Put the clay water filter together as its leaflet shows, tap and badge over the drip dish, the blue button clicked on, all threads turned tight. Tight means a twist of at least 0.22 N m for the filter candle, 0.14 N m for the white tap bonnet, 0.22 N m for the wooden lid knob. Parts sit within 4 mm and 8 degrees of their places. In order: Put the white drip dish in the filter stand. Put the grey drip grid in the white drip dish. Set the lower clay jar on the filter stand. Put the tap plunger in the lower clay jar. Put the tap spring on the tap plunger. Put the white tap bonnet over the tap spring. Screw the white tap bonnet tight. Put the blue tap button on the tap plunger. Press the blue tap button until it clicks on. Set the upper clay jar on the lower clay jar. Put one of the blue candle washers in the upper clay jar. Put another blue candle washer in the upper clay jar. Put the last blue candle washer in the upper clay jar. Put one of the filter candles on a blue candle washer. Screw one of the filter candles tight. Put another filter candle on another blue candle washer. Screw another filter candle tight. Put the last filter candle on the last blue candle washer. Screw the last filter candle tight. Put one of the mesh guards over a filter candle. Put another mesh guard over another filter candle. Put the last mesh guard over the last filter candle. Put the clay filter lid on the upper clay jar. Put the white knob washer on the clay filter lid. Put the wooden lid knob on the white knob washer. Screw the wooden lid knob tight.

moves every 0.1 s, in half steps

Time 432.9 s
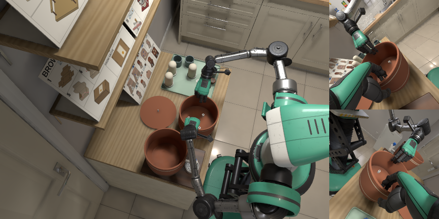C564 R553852444501600500469500405025t514527624i524567626m506567625r490540566l478539559e638786469 L536852394500600500469500405026t515474625i524433625m506432625r490460566l479461560e543831295

R501500499
Rt501502500i500497500m500497500 Lt500496500i500503500m500502501
Rt501504500i500494500m500495500 Lt500494500i500506500m500504501
Rt500504500m500495500 Lt500494500m500505500
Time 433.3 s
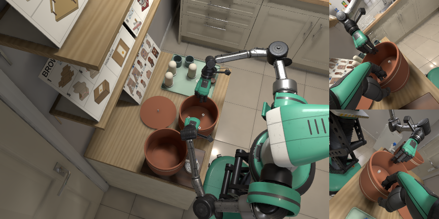C564 R553852444500600500469500405019t515529624i524563626m506564625r490540566l478539559e638786469 L536852394500600500469500405019t515469625i524437626m506435626r490460566l479461560e543831295

Rt500504500i500494500m500495500 Lt500494500i500506500m500506500
Rt500503500i500494500m500495500 Lt500495500i500506500m500506500
Rt500503500i500494500m500495500 Lt500495500i500502500m500506500
Rt500503500i499499499m500495500 Lt500495499i499500499m500501499
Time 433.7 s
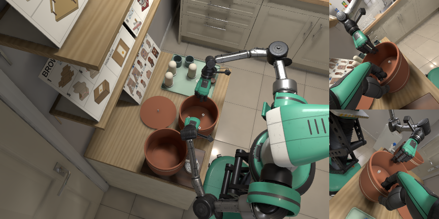C564 R553852444500600500469500405011t515533624i525559626m506559626r490540566l478539559e638786469 L536851394500600500469500405008t515463625i524440626m506440626r490460566l479461560e543831295

Rt500504500m500500499 Lt500494500i499500499
Rt500504500 Lt500495500
Rt500504500m500501499 Lt500496498i499504499m500505498
Rt500504500 Lt501485493i498510497m499511496r500500498l500500498
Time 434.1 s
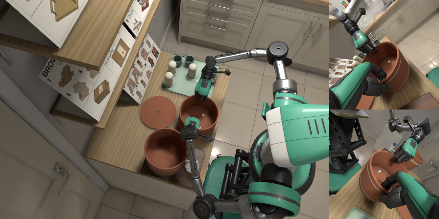C564 R553852444500600500469500405007t515537624i524560625m506560625r490540566l478539559e638786469 L536852394500600500469500405006t515460625i523439625m507439625r490460566l479461560e543831295

Rt500504500 Lt503474487i498516495m499516493r500500497l501500497
Rt500500499 Lt504471485i498516494m499516492
Rt501511496i499493498m499494498r500500499l501500499 L500498500m499516492r500500497l501499497
Rt502522490i498487495m499488494r500500497l501500497 Lr500500497
Rt503529486i497484494m499485493 Ll501500498
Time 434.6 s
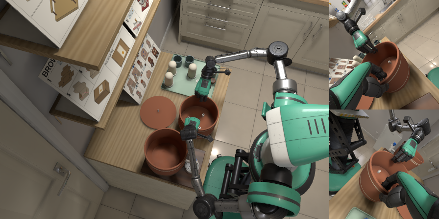C564 R553852444501600500469500405005t516539624i523559625m506559625r490540565l479539559e638786469 L536852394500600500469500405003t516459624i524441625m507441625r490460562l479460556e543831295

Rm499486493r500500497 Lr500500497l500500498
Rr500500497l501500498
Rl501501498 Lt503471485r500499497l500500498
Rr500500497l500500498
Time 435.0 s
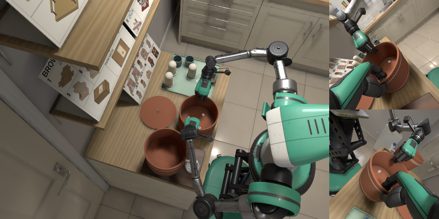C564 R553852444501600500469500405003t515540623i522558625m505558625r490540561l479540555e638786469 L536852394500600500469500405003t516459624i524441625m506441625r490460558l479460553e543831295

Rr500500497l500500498 Lr500499498l500499498
R499494501 L500494500
R497474500r500501498l500501498 L500474500
R497446500 L500446500r500499499l500499499
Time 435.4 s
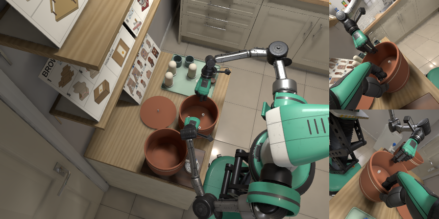C564 R553850444501600500469500405003t515541623i522559625m505558625r490540558l479540552e638786469 L536850394500600500469500405003t516459624i524441625m506441625r490459557l478459551e543831295

R499414499 L501412499
R501390496r500501499l500501499 L503390497
R501382496 L504384496i497515493r499498499
R501386496 L503388497e472444523
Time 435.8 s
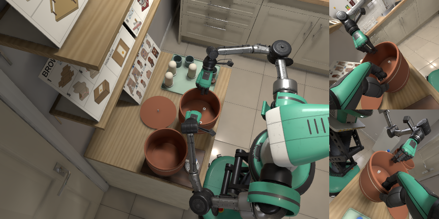C564 R553830444500600500469500405003t515540623i522559625m505558625r490541557l478541551e640784469 L536830394500600500469500405003t516459624i524441625m506441625r490457556l478458551e539824299

R500392497r499501499 L501392499e466428511
R497392494 L497392494e469424509
R489394486 L492394486e477434508
R480398475 L484398476e479434499
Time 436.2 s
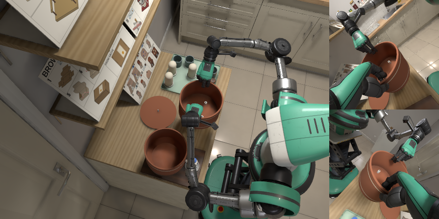C564 R551809443501600500469500405003t515540623i522558625m505558625r490542556l478541551e637780469 L535809392500600500469500405003t516459624i524441625m506441625r490457555l478458551e533810302

R472408460 L472408460e479434479
R460418446 L460418446e484448467
R449438435 L450436434e490464462
R442454428e436462484 L443454426
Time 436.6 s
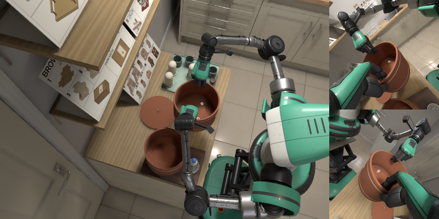C564 R542796432501600500469500405003t515540623i522558625m505558625r490542556l478541551e626773468 L526795382500600500469500405003t516459624i524441625m506441625r490457555l478458551e529799297

R439474422501498501500e435464480 L439474422
R438484421e435470477 L438484421
R439490419e431474473 L439490419
R439492419t502527486r500501499e432476469 L439492419
